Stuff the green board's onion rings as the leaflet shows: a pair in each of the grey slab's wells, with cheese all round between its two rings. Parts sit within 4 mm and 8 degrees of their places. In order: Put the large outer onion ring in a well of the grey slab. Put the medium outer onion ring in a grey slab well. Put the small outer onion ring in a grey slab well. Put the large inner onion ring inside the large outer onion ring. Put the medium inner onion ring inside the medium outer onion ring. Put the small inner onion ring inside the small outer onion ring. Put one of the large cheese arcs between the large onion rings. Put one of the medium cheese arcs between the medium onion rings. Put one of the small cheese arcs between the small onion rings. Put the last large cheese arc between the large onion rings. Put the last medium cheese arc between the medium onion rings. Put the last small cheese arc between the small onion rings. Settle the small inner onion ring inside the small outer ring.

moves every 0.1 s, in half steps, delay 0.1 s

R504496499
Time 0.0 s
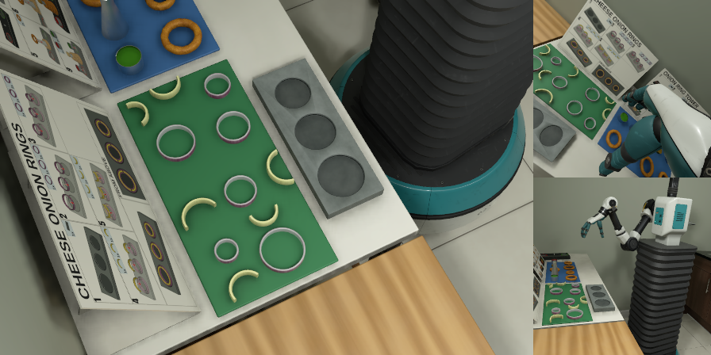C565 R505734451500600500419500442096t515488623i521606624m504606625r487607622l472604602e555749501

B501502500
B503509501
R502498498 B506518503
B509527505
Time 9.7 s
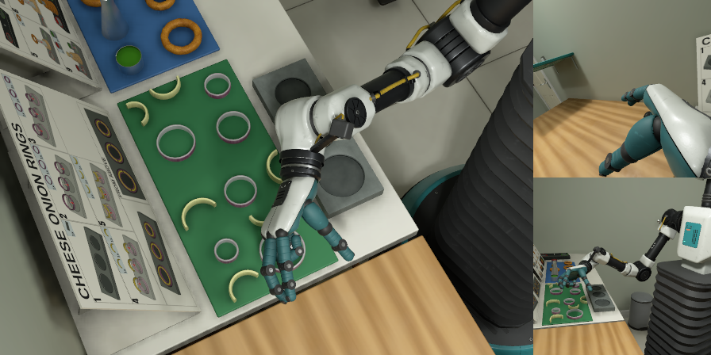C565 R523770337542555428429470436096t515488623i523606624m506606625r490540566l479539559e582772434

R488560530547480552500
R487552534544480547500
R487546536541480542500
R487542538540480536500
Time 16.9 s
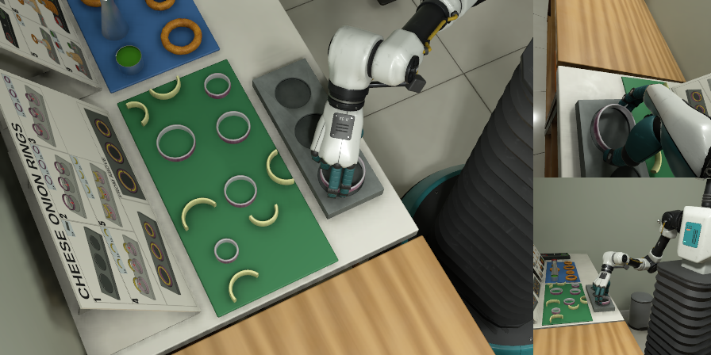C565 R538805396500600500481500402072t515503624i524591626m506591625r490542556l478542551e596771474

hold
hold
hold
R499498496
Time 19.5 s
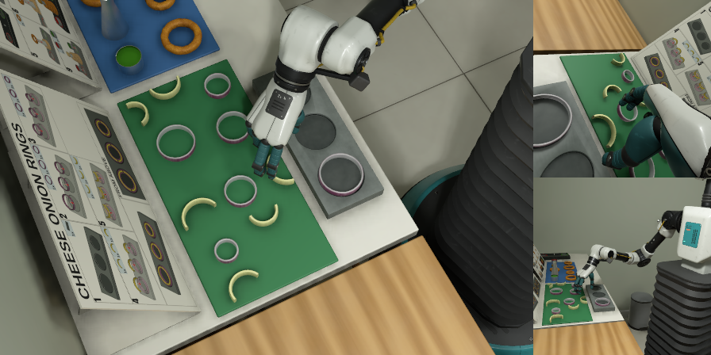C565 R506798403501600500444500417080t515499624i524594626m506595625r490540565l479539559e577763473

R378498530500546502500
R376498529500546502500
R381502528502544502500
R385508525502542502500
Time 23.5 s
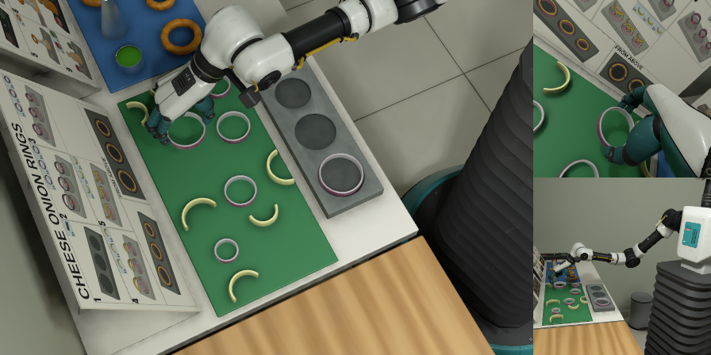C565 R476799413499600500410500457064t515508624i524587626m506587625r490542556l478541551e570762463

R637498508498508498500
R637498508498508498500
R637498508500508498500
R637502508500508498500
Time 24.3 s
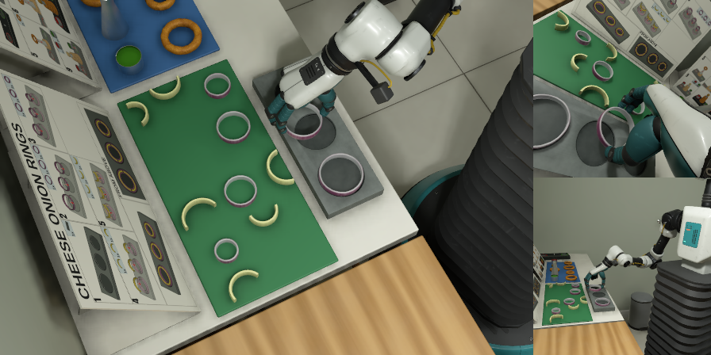C565 R525800417499600500406499467064t515508624i524587626m506587625r490542556l478541551e604769482

R511524498
hold
hold
hold
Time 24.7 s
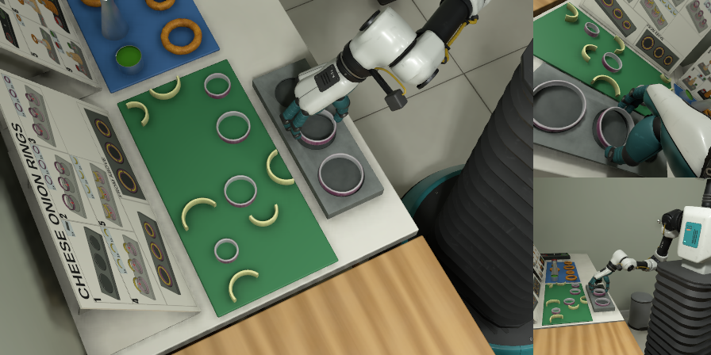C565 R528804417500600500406500467064t515508624i524587626m506587625r490542556l478541551e607770481

hold
hold
R499500496
hold
hold
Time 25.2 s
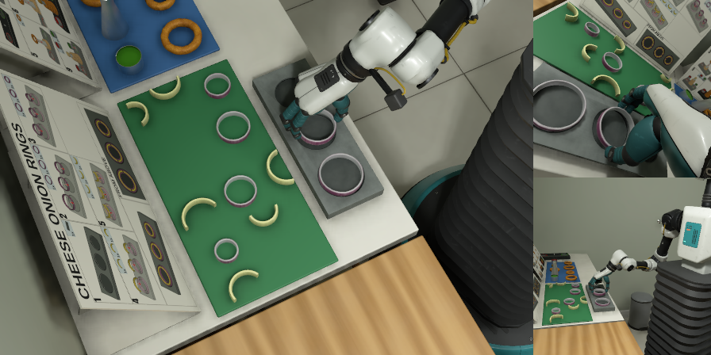C565 R528804417500600500406500467064t515508624i524587626m506587625r490542556l478541551e607770481

hold
R501506496
R501514496t501509500i499495500m500495500r500501499
R501514496t500503500i500498500m500498500r500501500
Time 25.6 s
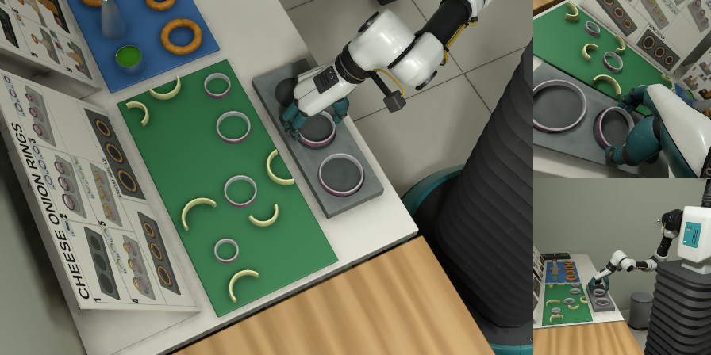C565 R528806417500600500406500467064t515508624i524587626m506587625r490542556l478541551e608771480

Rt500499500i500501500m500501500r500499500
Rt500497500i500503500m500503500r500499500
Rt500496500i500505500m500505500
hold
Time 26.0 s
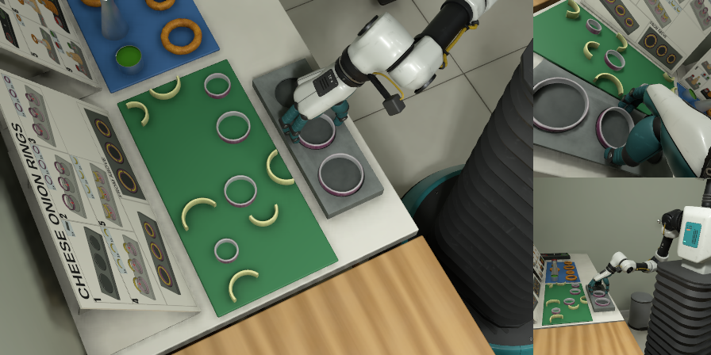C565 R528807417500600500406500467070t515505624i524590626m506590625r490542556l478541551e608771480

R500498498t500497500i500501500m500501500r500499502l500500502
Rr500499506l500499503
R498486498l501498506
R496464499
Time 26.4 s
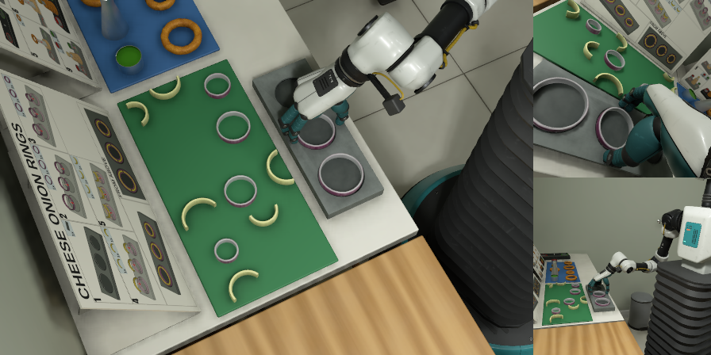C565 R528806417500600500406500467074t515502624i524591626m506591625r491541561l478540555e608771480

R473452501t500504500i500499500m500499500r499500505l501499505
R436458504t500509500i500497500m500496500r500500502l500500501
R401472507500502500500t500503500i500499500m500498500r500500503l500500502
R380486510t500498500m500501500
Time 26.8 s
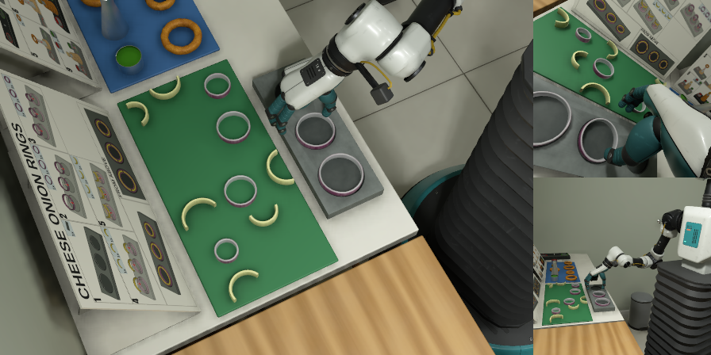C565 R517799418500600500406500467066t515508624i524589626m506589625r490541565l479539559e594765484

R376498511m500502500
R382506510
R409520507
R449536502
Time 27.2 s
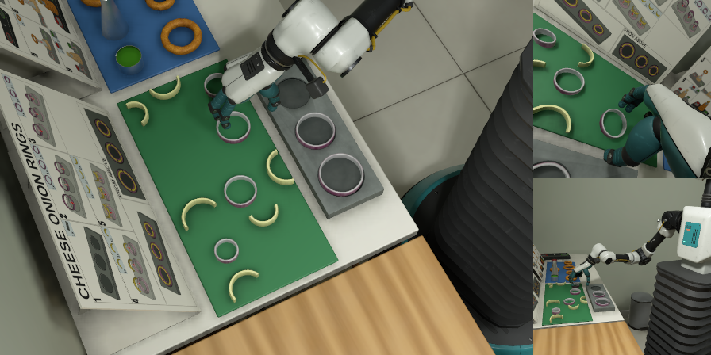C565 R493800420500600500405500468071t515504624i524590626m506590625r490541566l479539560e579762478

R484540501
hold
R502506498
hold
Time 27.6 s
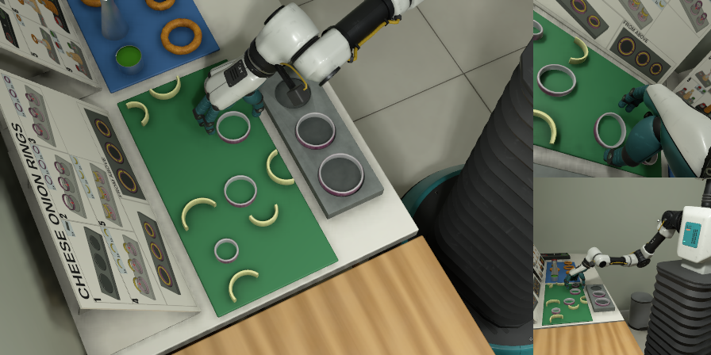C565 R491806420500600500405500468071t515504624i524590626m506590625r490541566l479539560e580764474

hold
R502506498
R503516496
R504522499
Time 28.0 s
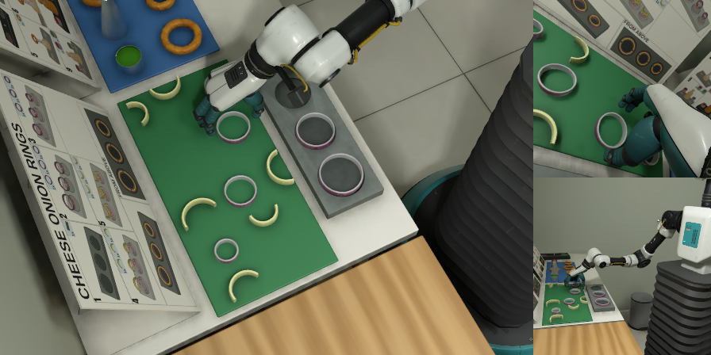C565 R491808420500600500405500468071t515504624i524590626m506590625r490541566l479539560e581765473

R502520498t500506500i500495500m500494500
R502514498t500512500i500489500m500488500
R500506498t500507500i500494500m500492500
Rt500505500m500498500r500500499l500500499
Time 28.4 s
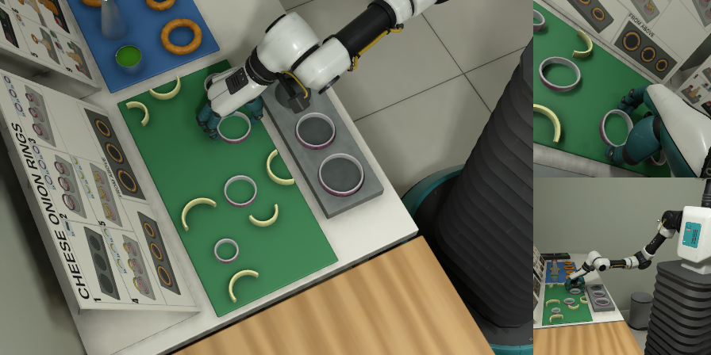C565 R491811420500600500405500468057t515510624i524582626m506583625r490541566l479539560e582766472

Rt501509500i499499500m500498500r500500497l500500497
Rt501512499i499497500m500496499l501500497
Ri499496500r500500497
Rt500511499i500493500m500493499r500500497l501501498
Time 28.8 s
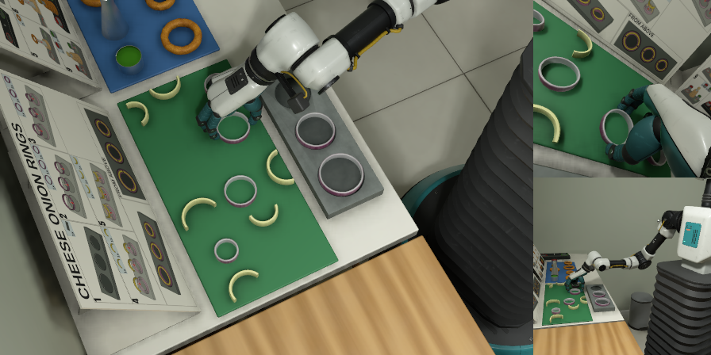C565 R491811420500600500405500468056t515512624i523583626m506584625r490541562l479539557e582766472

Rl500500498
Rr500500497l500500498
Rt500511499r500500497l500500498
hold
Ri499494499r500501497l500501498
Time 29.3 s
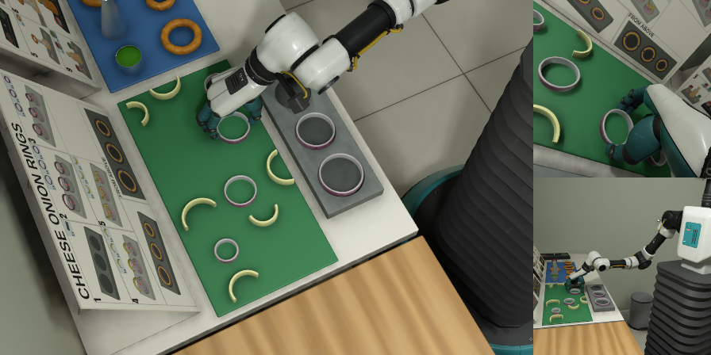C565 R491811420500600500405500468056t515512624i524582625m506583625r491541558l479540553e582766472

hold
R504498501
Rr499501499l500501499
hold
hold
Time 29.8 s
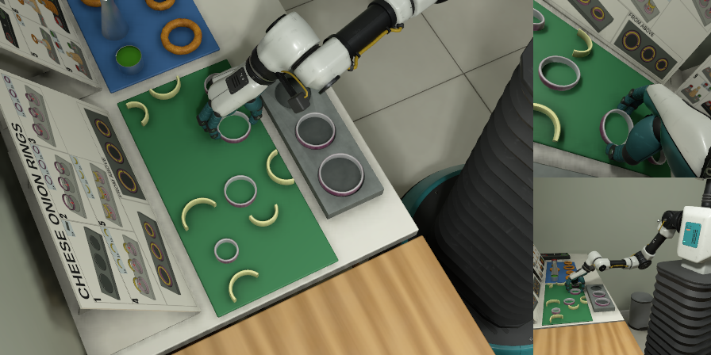C565 R491811420500600500405500468056t515512624i524582625m506583625r490542556l478541552e582766472

R500472498
R504446501500504500500
R524430513500518500500
R550436528500538500500
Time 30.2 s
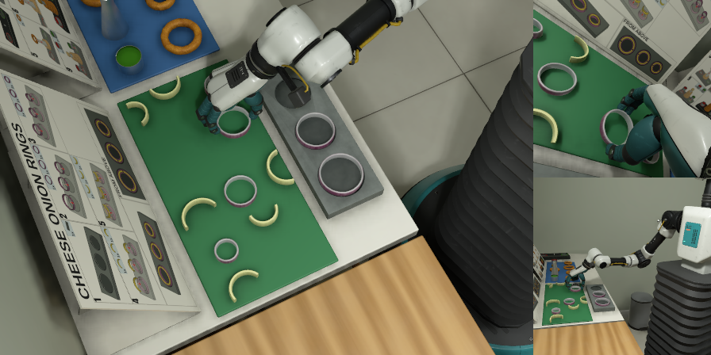C565 R492803421500600500404500472056t515512624i524582625m506583625r490542556l478541551e580763476

R575460543500560500500
R590482552500574500500
R597496555500580498500
R594502553500578498500
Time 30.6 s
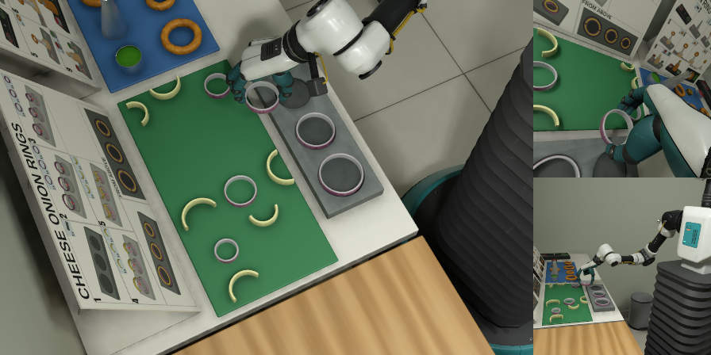C565 R511798433500600499403500524056t515512624i524582625m506583625r490542556l478541551e590764483

R568522537500558498500
R539540522502532498500
R515536507502512498500
hold
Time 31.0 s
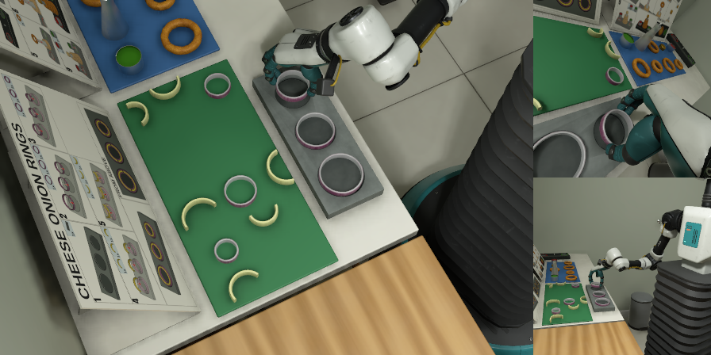C565 R518804437500600500410500544056t515512624i524582625m506583625r490542556l478541551e599769480

R500500498
hold
hold
R500506498
R500514498t500509499i500496500m500495499r500501499
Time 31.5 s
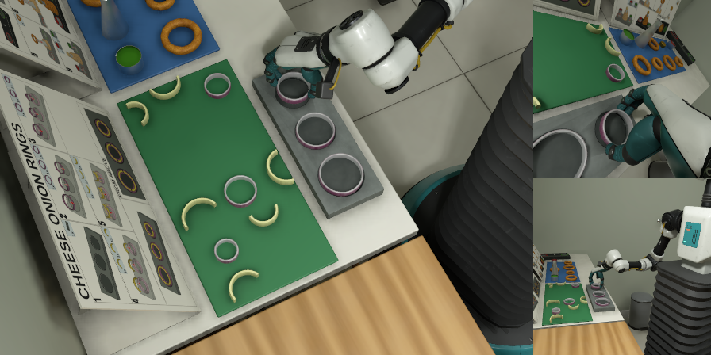C565 R518804437500600500410500544056t515512624i524582625m506583625r490542556l478541551e600769480

R500514498t500503500i500499500m500498500r500501500
R500506498t500499500i500501500m500501500r500499500
Rt500497500i500503500m500503500r500499500
Rt500496500i500505500m500505500
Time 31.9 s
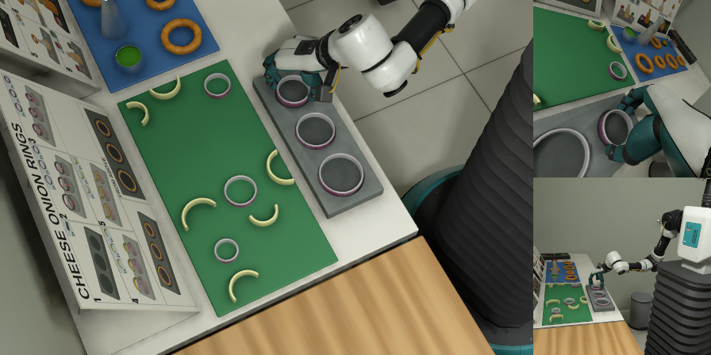C565 R518807437500600500410500544059t515510624i524583625m506584625r490542556l478541551e601770479

hold
Ri500502500m500501500r500500503l500499502
Rr500499504l500499503
Rt500499500r500501505
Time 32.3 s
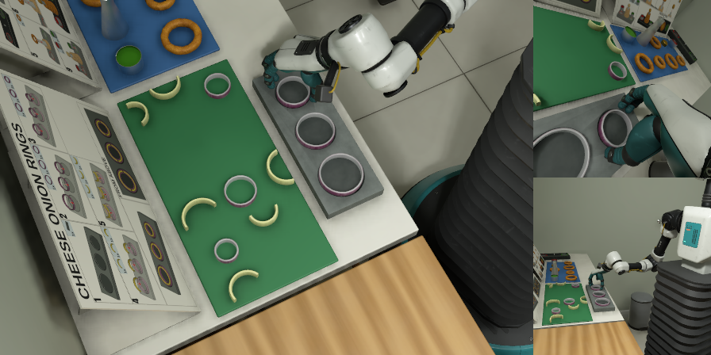C565 R518807437500600500410500544066t515507624i524587625m506588625r490541559l478541553e601770479

Rr500499505l501499505
Rr500499505
Rl501499504
Rr500500502l500500502
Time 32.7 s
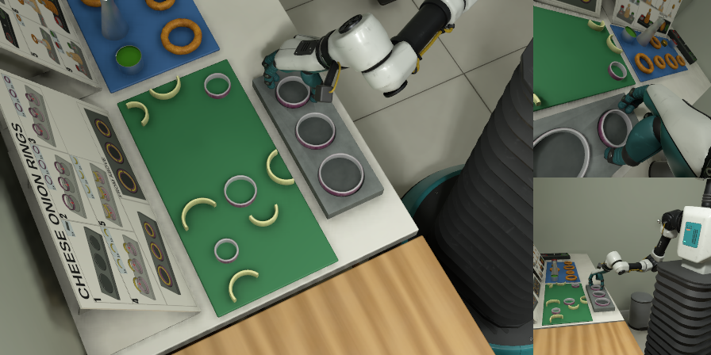C565 R518807437500600500410500544066t515506624i524587625m506587625r490540564l479539558e601770479

R499498496l500500501
Rr500500501
hold
R500484498
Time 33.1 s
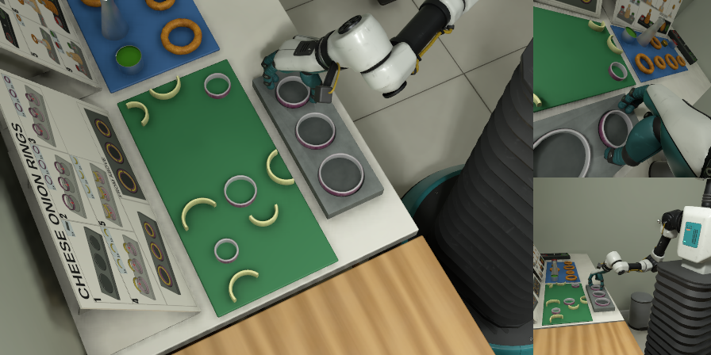C565 R518807437500600500410500544066t515506624i524587625m506587625r490540566l479539559e600770479

R499460494
R487448471500496500500t500499500i500501500m500501500
R470458433500490500500
R452474399500486500500
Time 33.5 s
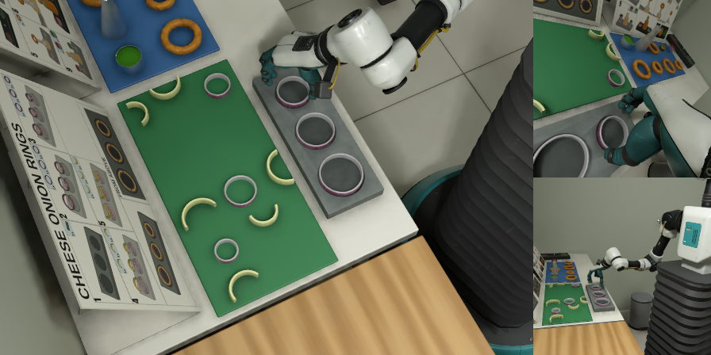C565 R515800431500600500409500541067t515506624i524588625m506588625r490540566l479539559e597772472

R445488382500482500500
R441494375502480500500
R442498377502480500500
R444500379500482500500
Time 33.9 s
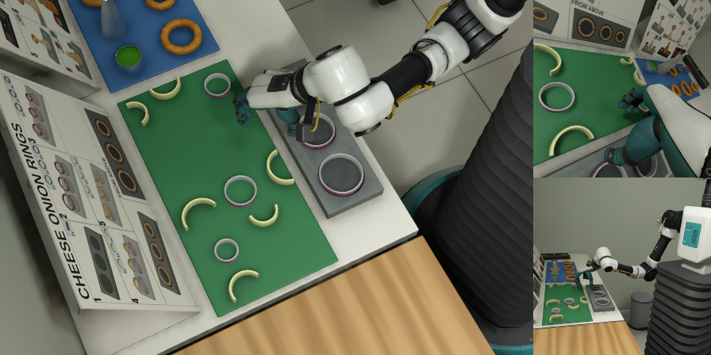C565 R503798407501600500404500529068t515506624i524588625m506588625r490540566l479539559e591776442

R446506386500482502500
R456520408500486502500
R476538446500492502500
R492540480
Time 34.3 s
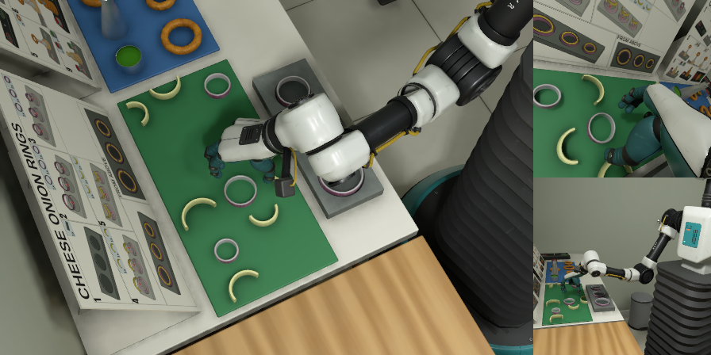C565 R495804388501600501402501520068t515506624i524588625m506588625r490540566l479539559e586772424

R500524498
R504506503498500502500
hold
hold
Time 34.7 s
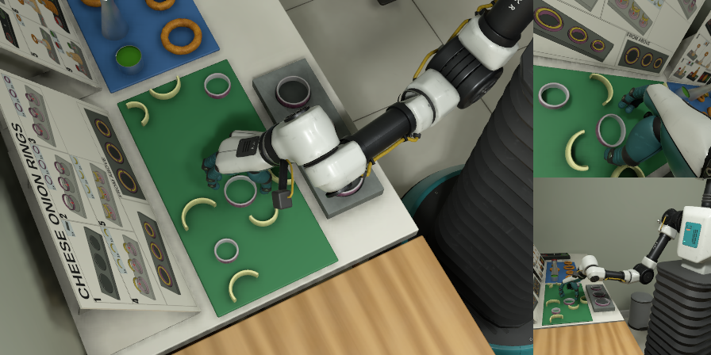C565 R495806388500600500402500519068t515506624i524588625m506588625r490540566l479539559e586773425

hold
hold
R502496502
R504496503
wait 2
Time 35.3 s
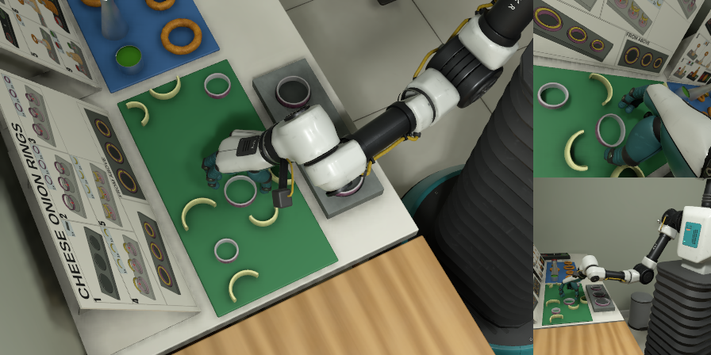C565 R495806389500600500402500519068t515506624i524588625m506588625r490540566l479539559e587773425

hold
R502506500
R502516500
R502522500
R502520498t500506500i500494500m500494500
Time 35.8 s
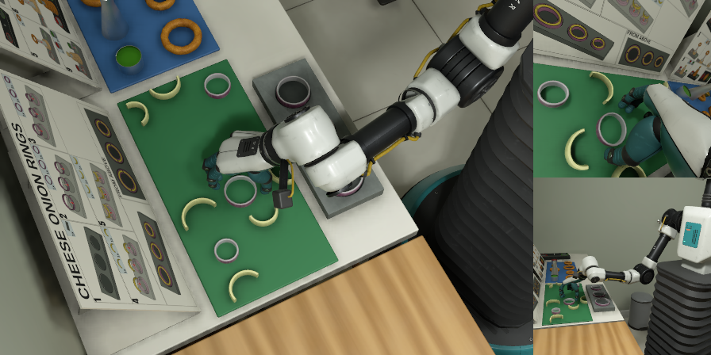C565 R495808389500600500402500519068t515506624i524588625m506588625r490540566l479539559e587773425

R502512498t500512500i500488500m500488500
R502504498t500507500i500493500m500492500
R502498500t500504500m500498500r500500499
Rt501508499i499498500m500499499r500500497l500500498
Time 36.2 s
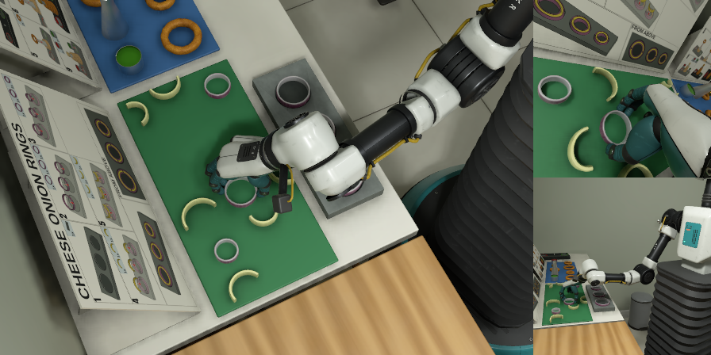C565 R495811389500600500402500519054t515512625i524581625m506581626r490540565l479539559e587773425

Rt501511499i499496500m500497499l501500497
Rr500500497
Rt500511499i499492499m500493499r500500497l501501498
Rr500500497l500500498
Rr500500497l500500498
Rr500500497l500500498
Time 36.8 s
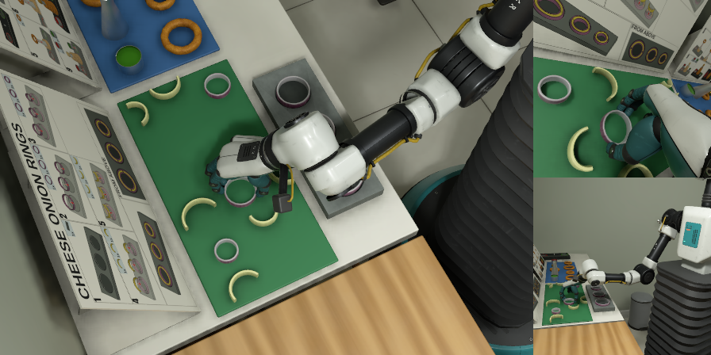C565 R495811389500600500402500519052t515513624i524580625m506580625r490540561l479540555e587773426

hold
R502484498t501512499i500494500r500501498l500501498
R502460498
R514438501500490500500
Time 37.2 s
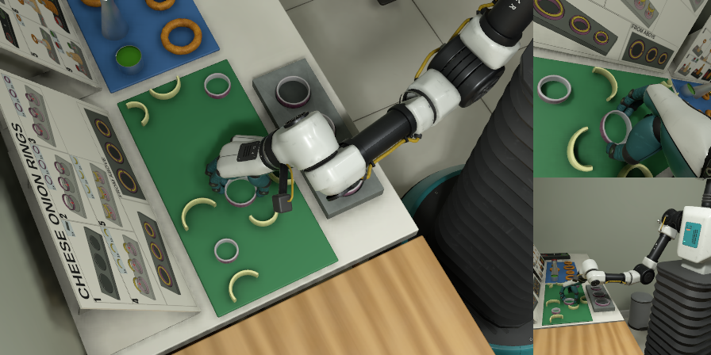C565 R495808389500600500402500519052t515513624i524580626m506580625r490541558l479541552e587773425

R538430505500474500500t500512499r500501499l500501499
R569446511500454500500
R597470514500438500500
R613490517500426500500r499501499
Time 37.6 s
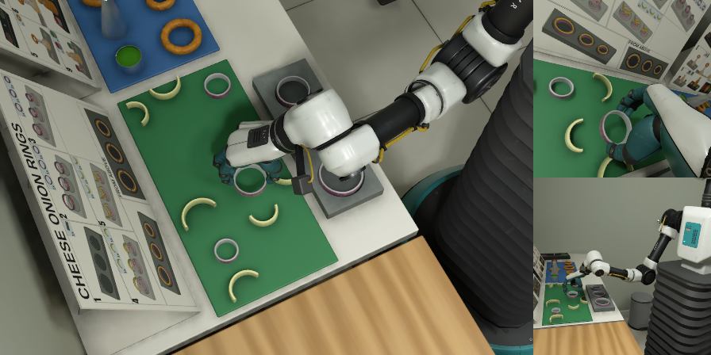C565 R503799390500600500400500498052t515513624i524580626m506580625r490542557l478542552e594777433

R617498516500420500500
R617498516500418500500
R615498514500420498500
R597506513500432498500
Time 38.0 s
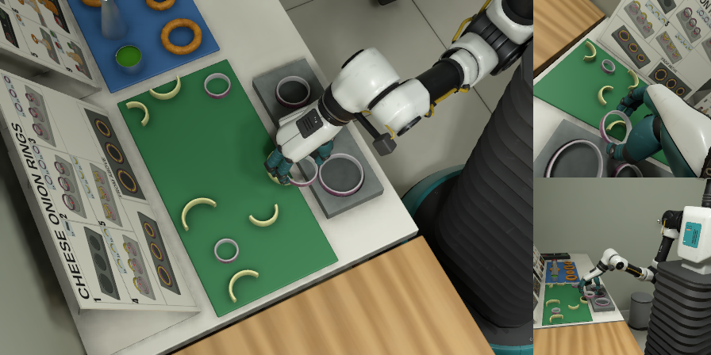C565 R529798394499600500419500441052t514513624i524580626m507580625r490542556l478542551e608779452

R568520507500454498500
R538524503498474498500
hold
R504504499
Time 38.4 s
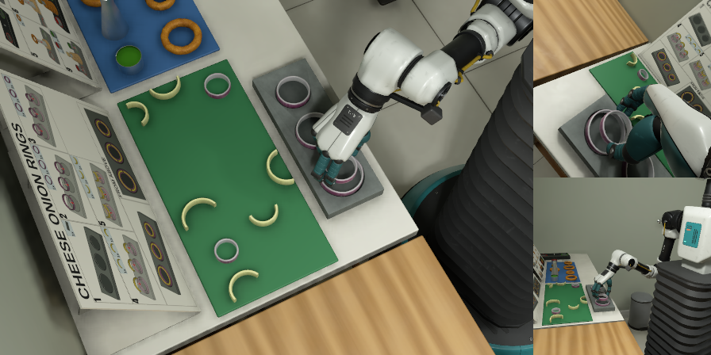C565 R538802396500600500434500425052t514513624i524580626m507580625r490542556l478542551e612778461

hold
hold
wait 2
R501498496
R499498496t502512498r500501499
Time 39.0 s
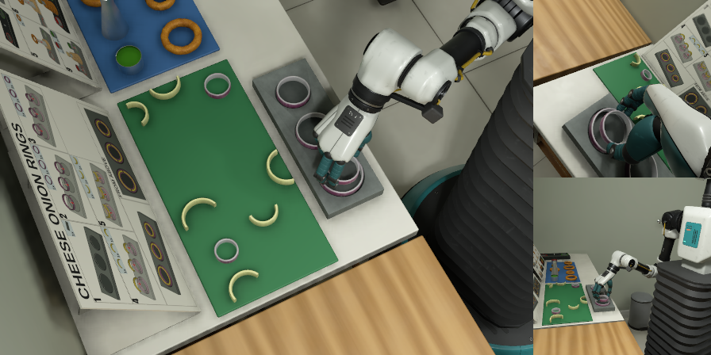C565 R538802396500600500434500425052t514513624i524580626m507580625r490542556l478542551e612778461

hold
hold
hold
R500508498
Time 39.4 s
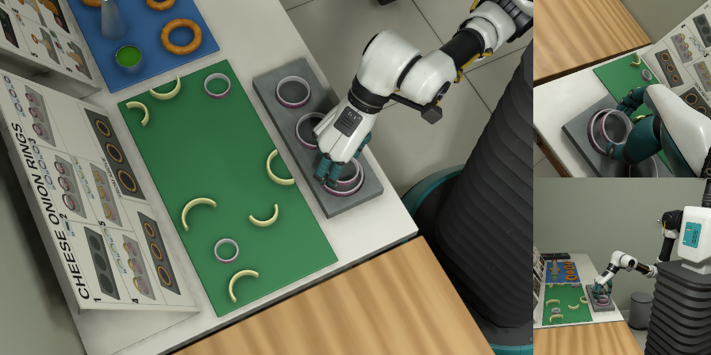C565 R538802395500600500434500425051t515514624i524580626m507580625r490543556l478542551e612778461

R500516498t500509499i499495499m500496499
R500514498t500503500i500498500m500499500
R500506498t500499500i500501500m500501500
Rt500497500i500503500m500503500
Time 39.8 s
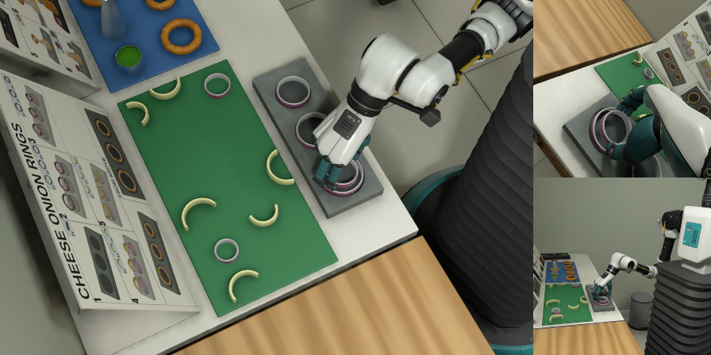C565 R538805395500600500434500425053t515513624i524581626m507580625r490543556l478542551e613778461

Rt500496500i500505500m500505500
hold
Ri500502500r500499504l500499502
Rl501497503
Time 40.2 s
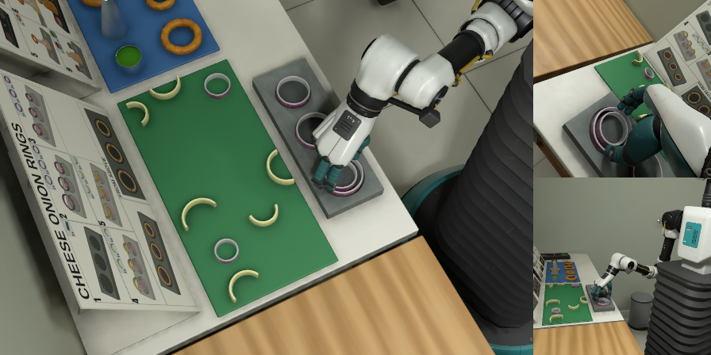C565 R538805395500600500434500425061t515509624i524586626m507585625r490543556l478542551e613778461

R498484502t500501500i500499500m500499500r500498507l501498505
R490462508500504500500t500501500l500499503
R466456528500514500500r500501503l500500502
R434472557502528500500r500500502l500500502
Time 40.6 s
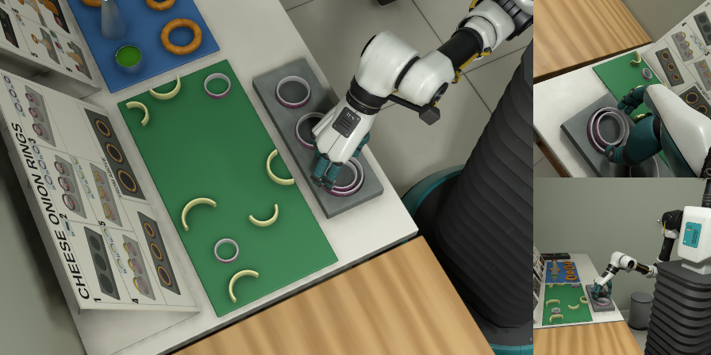C565 R535800398500600500431500427060t515509624i524585626m507584625r490541563l478539556e608776465

R410490578502538500500r500500502
R400496589500542500500l501500502
R396496588500544500500r500499501l501500502
R398496586500544502500r500499501
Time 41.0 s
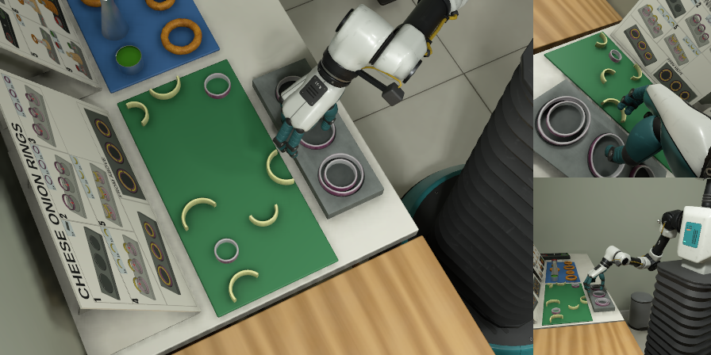C565 R515799415501600500414501449060t515509624i524585626m507584625r490541565l479539559e589762486

R398496586500544502500l500500501
R398496588500544502500
R398500588500544500500
R400504587502542500500
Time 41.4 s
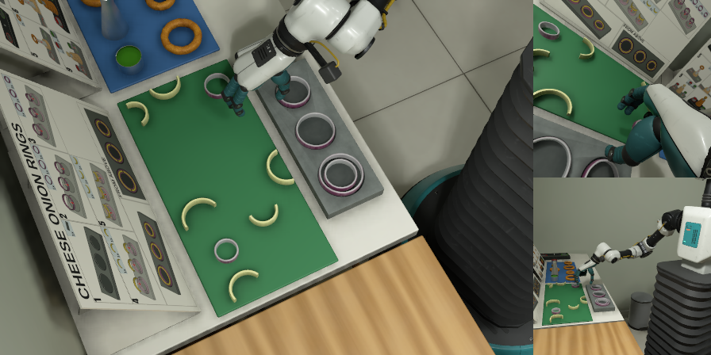C565 R497799430500600499404500473060t515509624i524585626m507584625r490540566l479539560e578749494

R419518570502534500500
R452538540502520502500
R483542513502508502500
R500524500
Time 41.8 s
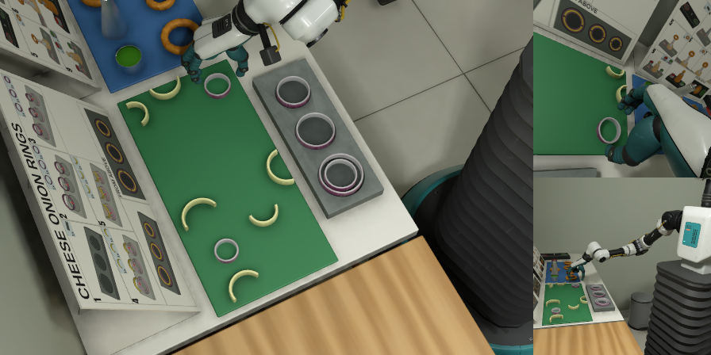C565 R483804442501600500400501493060t515509624i524585626m507584625r490540566l479539560e575753488

R502506498
hold
R502498498
R502500498
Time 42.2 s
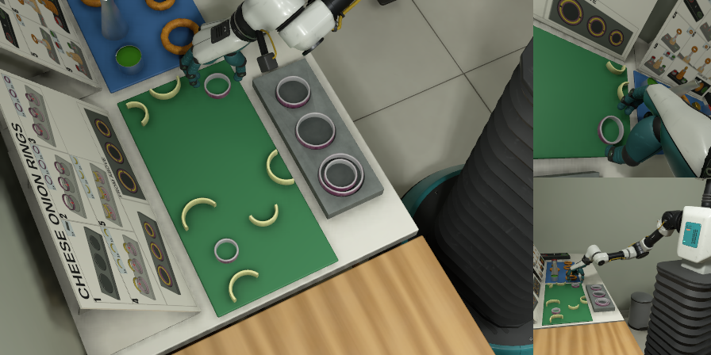C565 R483806442500600500400500493060t515509624i524585626m507584625r490540566l479539560e576754487

R502506498
R502516498
R502520498
R502522498t500506500i500494500m500494500
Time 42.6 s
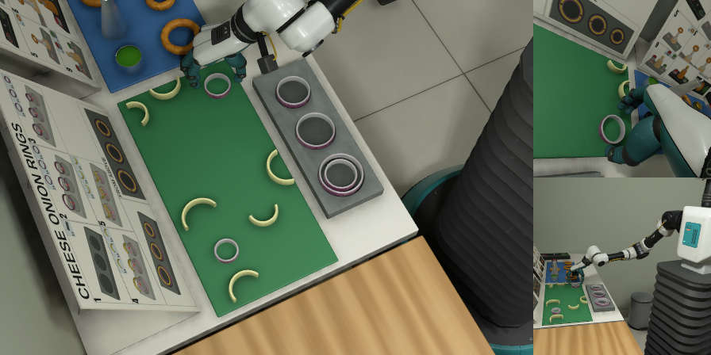C565 R483809442500600500400500493060t515509624i524585626m507584625r490540566l479539560e577756486

R500514498t500512500i500488500m500488500
Ri500488500m500489500
Rt500504500i499499500m500498500
Rt500508499i499500499m500499499r500501498l500500498
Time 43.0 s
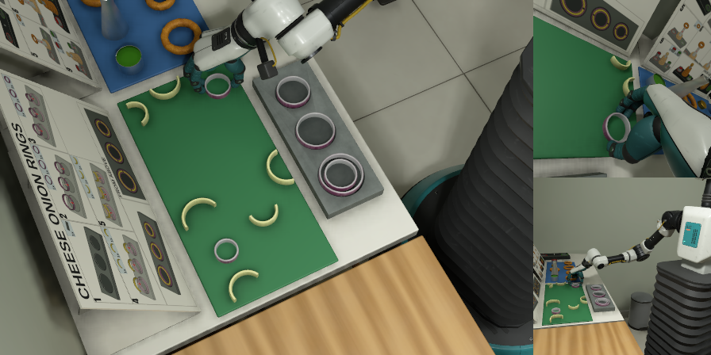C565 R483811442500600500400500493044t515516624i524575626m507576626r490540566l479539560e578757484

R502498500t501512498i499498499m500497498r500500497l501500497
Rr500500497
Rt500511498i500494499m500493498r500500497l501501497
Rt500510499r500500497
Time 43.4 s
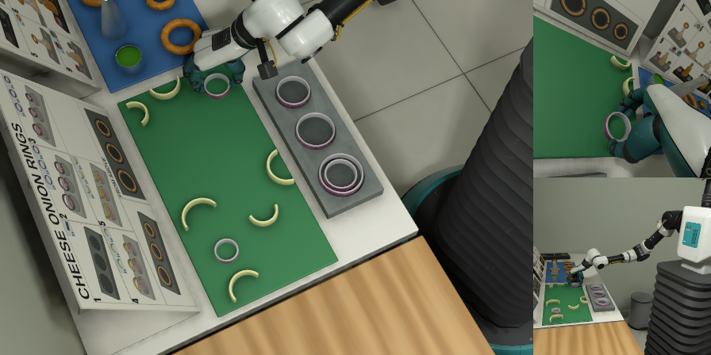C565 R483811442500600500400500493044t515519624i524577625m507577625r490540562l479539556e578757484

Rr500500497l500500498
Rr500500497l500500498
hold
R502484498m499494499r500501497l500501498
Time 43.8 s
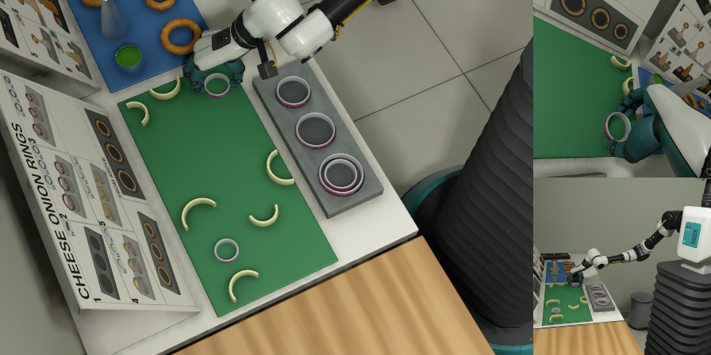C565 R483811442500600500400500493043t515518624i524576625m507577625r490540559l479540554e578757484

R502460498
R514438490
R539432477t501511498i499495500m500494499r500501499l500501499
R569446460
